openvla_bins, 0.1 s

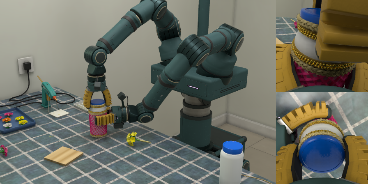R -160 48 1500, 0 95 32, -95 10 -29, 56. L -167 96 1516, -99 6 -16, -17 -32 93, 66. Camera 671, -1 -94 -33

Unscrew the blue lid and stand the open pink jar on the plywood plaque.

128 127 127 126 89 114 133 128 128 128 128 127 128 164
